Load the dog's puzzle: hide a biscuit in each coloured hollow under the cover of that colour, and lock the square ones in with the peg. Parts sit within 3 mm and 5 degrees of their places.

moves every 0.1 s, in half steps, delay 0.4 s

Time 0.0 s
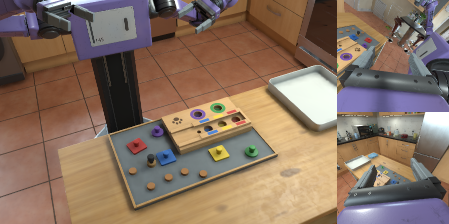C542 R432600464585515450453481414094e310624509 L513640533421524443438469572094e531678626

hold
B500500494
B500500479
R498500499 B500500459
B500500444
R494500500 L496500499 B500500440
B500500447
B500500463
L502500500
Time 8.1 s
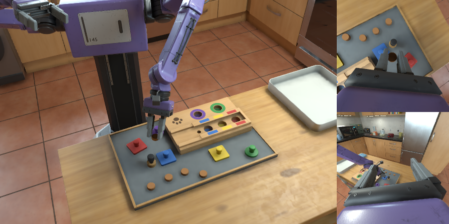C542 R409601465574515434437482425094e298624533 L482694434484584448404500529027e523596521

L608518612502476500500
L601526609502482500500
L592534601502486498500
L568540579
L547542554
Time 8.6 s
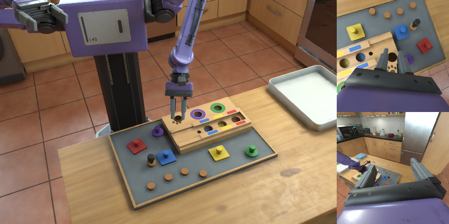C542 R409601465574515434437482425094e298624533 L503693456493584446401500512027e529586539

L526536528
L511528513500498500500
L505518505
hold
hold
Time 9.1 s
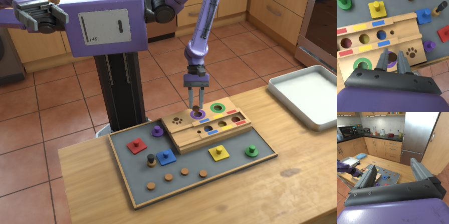C542 R410600465574515434437481425094e298624533 L520699473498584446400500504027e542591556

L500500500
hold
hold
hold
L500510502
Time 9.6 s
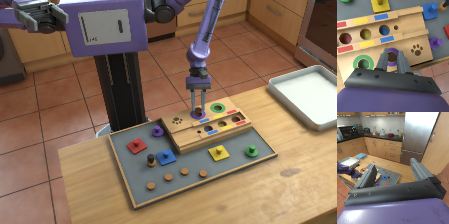C542 R409601465574515434437482425094e298624533 L521703475499584446400500503027e546595557

L499520504
L499526504
L500526502
L500522500
L500514500
L500508500
L500502500500500500506
hold
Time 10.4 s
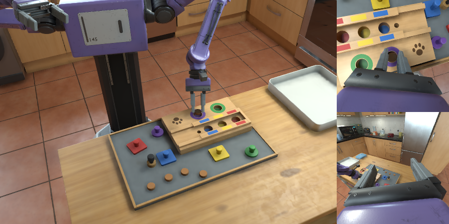C542 R410601465574515434437481425094e298624533 L521706475498584446400500503027e548599557

L500500500
hold
hold
hold
L500482500
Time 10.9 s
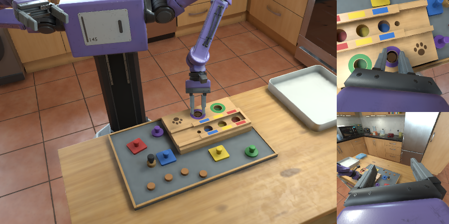C542 R409601465574515434437482425094e298624533 L521708475498584446400500503033e550601556

L497466493
L483448467
L465440437500500500515
L448446404e429448414
L436458385e423462397
L428472373498502500500e423480388
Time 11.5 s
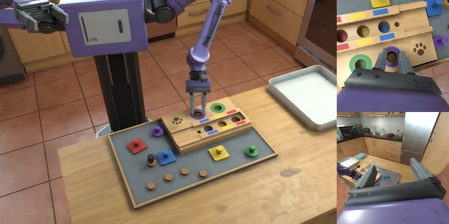C542 R410601465574515434437481425094e298624533 L521706475498584446400500503033e548599557

L425480370e426496389
L425486368e429508394
L425490368e434522399
L425494368498500502500e439534404
L425498368
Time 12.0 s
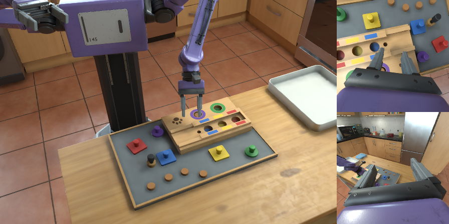C542 R409601465574515434437482425094e298624533 L512697458499584446400500503048e535590542

L425502366496500501500
L427506367
L429510367
L431514370496500501500
L434522374
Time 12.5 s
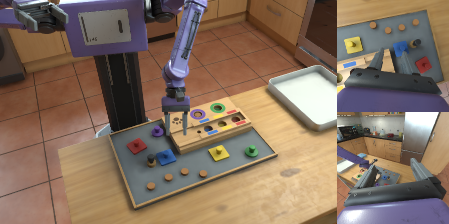C542 R409601465574515434437482425094e298624533 L498695433499584445400500503048e523594522

L440530384
L455536410
L471538438
L487534466
L498526483
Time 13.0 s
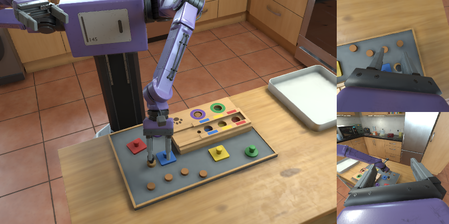C542 R409601465574515434437482425094e298624533 L483697408498583444400500503048e512609506

hold
hold
hold
hold
hold
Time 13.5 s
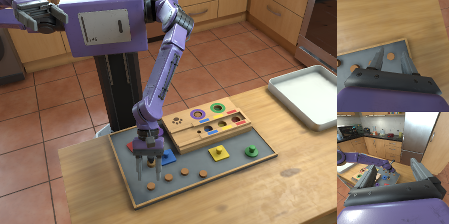C542 R409601465574515434437482425094e298624533 L477704395498583444400500503048e503624499

L502516500
L502532498
L502546498
L502548498
L500540500
L500528500
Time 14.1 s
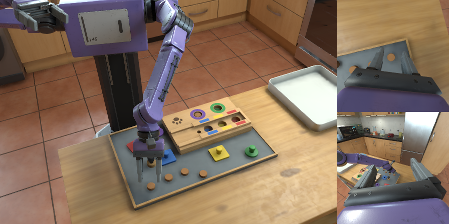C542 R409601465574515434437482425094e298624533 L477705395498582443400500503048e503625498

hold
hold
hold
L500502502500500500477
hold
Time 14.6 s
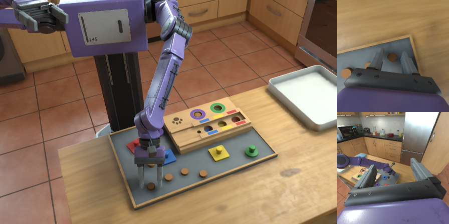C542 R409601465574515434437482425094e298624533 L477713395498582443400500503048e502630497

hold
hold
hold
L500500500500500500497
hold
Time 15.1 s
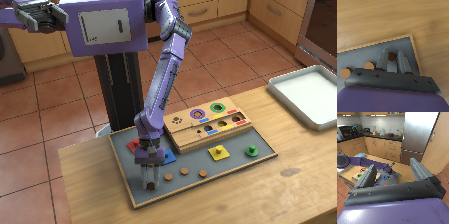C542 R409601465574515434437482425094e298624533 L477714395498582443400500503027e502631497

hold
L502484500
L505468505
L522442521500498500500e523436517
L539428544500494500500
L564428572500488500500
L580438592500482500500
L595454605502478500500
L600468611502478500500
L603480615502478500500
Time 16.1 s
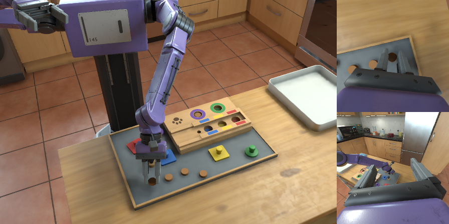C542 R409601465574515434437482425094e298624533 L479707397499582443400500502027e504623499

L603488617502478500500
L603494617502476500500e527428570
L601498617502476500500e528438568
L603502617500476498500e536450569
L601506617500478498500e551466573
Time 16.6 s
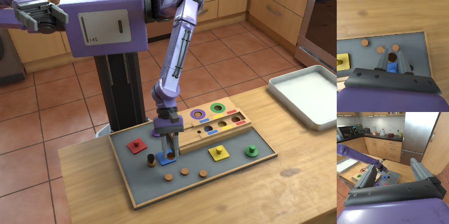C542 R409601465574515434437482425094e298624533 L496698416506582443401500490027e514602511

L600512613500482500500e563482576
L593518605502486500500e569494575
L573524584e563504559
L550526560e550512542
L527524535e532516520
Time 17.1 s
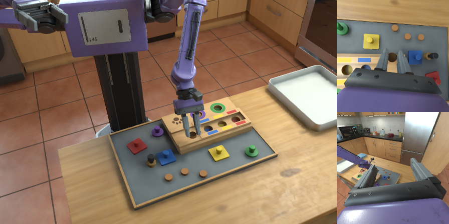C542 R409601465574515434437482425094e298624533 L516697438515582445403500475027e521591525

L513520515e521516507
L505514505e510510500
L502508502e505506497
Le500502498
hold
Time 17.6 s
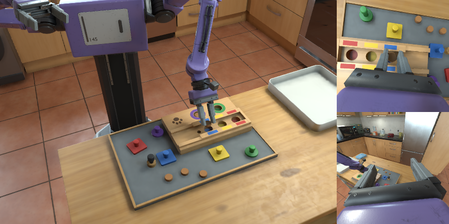C542 R410601465574515434437481425094e298624533 L530701454517582446405500469027e533591536

hold
hold
L500510500
L500518500
L500526500
L502526500
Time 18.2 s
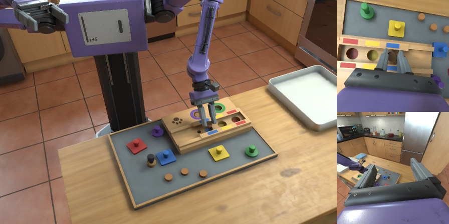C542 R409601465574515434437482425094e298624533 L530703455518583446405500469027e534593536

L500520500
L500514500
hold
L500502500498500500506
hold
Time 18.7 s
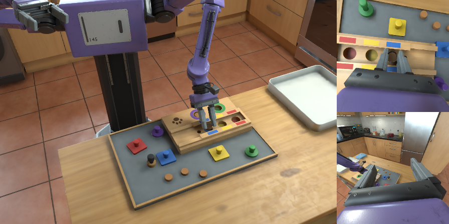C542 R410601465574515434437482425094e298624533 L530706455518583447405500469027e536595535

hold
hold
L500500500
hold
hold
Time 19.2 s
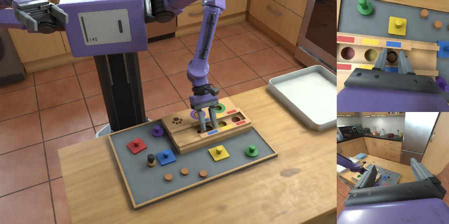C542 R409601465574515434437482425094e298624533 L530708455518582446405500469033e538597534

L500486500
L497470495
L486454472502502500500
L470446444502504500515e422454464
L452454411502508500500
L441466390502512500500
L433480380502516500500
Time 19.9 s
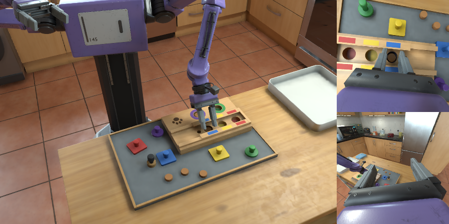C542 R410601465574515434437482425094e298624533 L530706454518582446405500469033e537596535

L430490376503518503500
L430498376503518503500
L433506378503516503500
L438514384502514502500
L444522395502510502500
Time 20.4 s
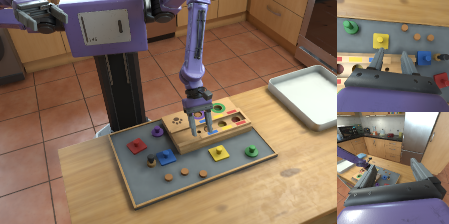C542 R409601465574515434437482425094e298624533 L521698437514583446403501475048e521591525

L458528421
L473530447
L488528473
L496522489498500500500
L501514496
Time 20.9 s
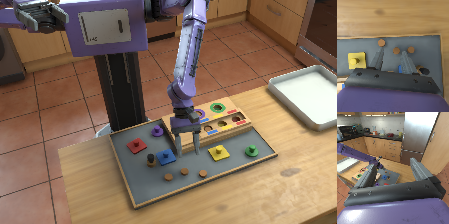C542 R409601465574515434437482425094e298624533 L508700414508584447401500485048e519604512

hold
hold
hold
L502514500
L502530500
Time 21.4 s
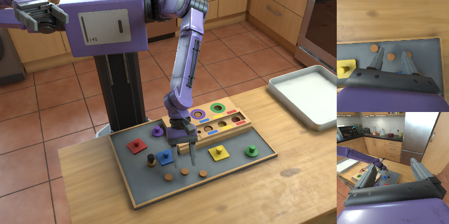C542 R409601465574515434437482425094e298624533 L506705409507584447401500486048e516612507

L502544500
L502548498
L500540498
L500528500
hold
hold
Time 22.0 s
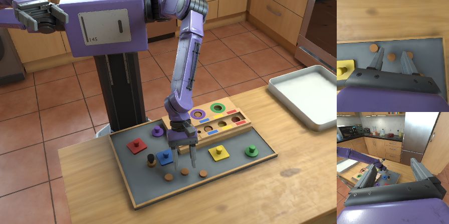C542 R409601465574515434437482425094e298624533 L506708409508584447401500486048e516614506

hold
L500502500500500500477
hold
L500500500
hold
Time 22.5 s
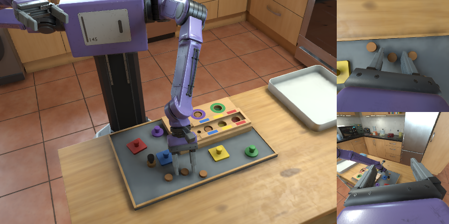C542 R409601465574515434437482425094e298624533 L506714409508584447401500486048e515617504

hold
L500500500500500500497
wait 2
L502484502
L505466507
L516440530500498500500
L528426559500496500500e522416550
L545426592500492500500e522396566
L556438615500488500500
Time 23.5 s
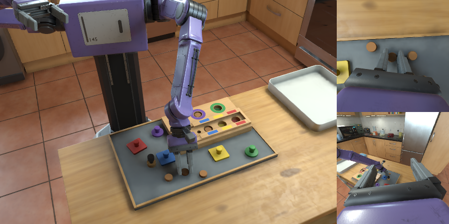C542 R409601465574515434437482425094e298624533 L506714409508584447401500486027e515617504

L565454631502486500500
L567470638502484500500
L568480642502484500500
L570488645502484500500
L572494645502484500500
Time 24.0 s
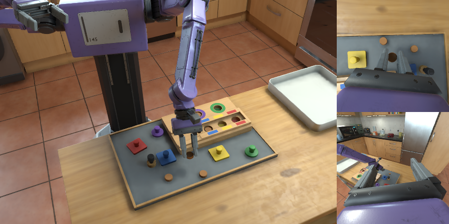C542 R409601465574515434437482425094e298624533 L512701420509584446402500483027e519602513

L572498645502482500500e553466602
L570504645500482500500e568482609
L568510644500484500500
L565514642500486500500
L560520632e543500602
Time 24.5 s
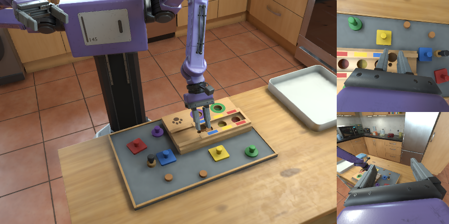C542 R409601465574515434437482425094e298624533 L525696446515584448404500473027e521587530

L548524607e518496568
L533528579e503494533
L521526546
L511522523502498498500
L504516509
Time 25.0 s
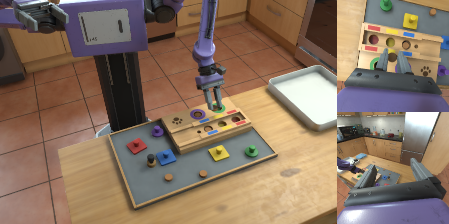C542 R410601465574515434437482425094e298624533 L538698474520584449407500463027e535585552

hold
hold
hold
hold
L500510498
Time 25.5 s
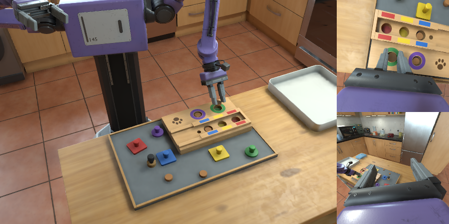C542 R409601465574515434437482425094e298624533 L543702484520584450407500462027e536585556

L502518498
L502526498
L502526500
L500520500
L498514500
hold
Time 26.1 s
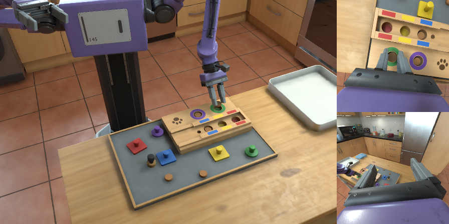C542 R409601465574515434437482425094e298624533 L543704484521584450407500462027e537586556

L500504500500500500506
hold
hold
hold
hold
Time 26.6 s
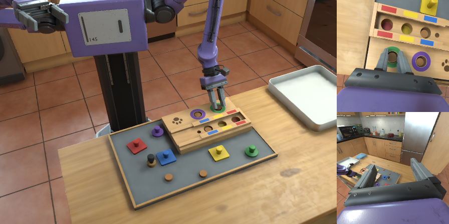C542 R409601465574515434437482425094e298624533 L543708484521584450407500462027e541590555

L498482500
L495464493
L479446467
L459438435500504500515
L439446404500506500500
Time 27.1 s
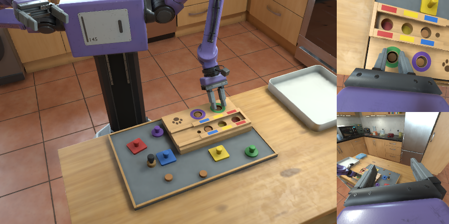C542 R409601465574515434437482425094e298624533 L543708484521584450407500462033e541590555

L426458383500510500500e397466403
L418472373500512500500e391482393
L416480371498514502500e380492393
L414486370498514502500e368504395
L414490370498514502500
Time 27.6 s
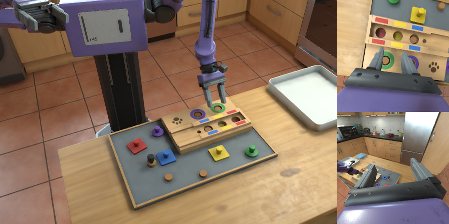C542 R410600465574515434437481425094e298624533 L539699477520584450407500463048e530582550

L413494368500514500500
L413498366500516500500
L413502366498516500500
L413506368498516502500
L415510368498514502500e417584442
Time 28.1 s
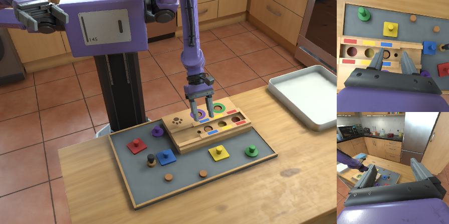C542 R410601465574515434437481425094e298624533 L523695452516584448404500471048e506580529

L416514371498514500500e447586445
L422522374498512500500e471588446
L428528383e488590446
L445534408498504500500e497580456
L465536435e502566466
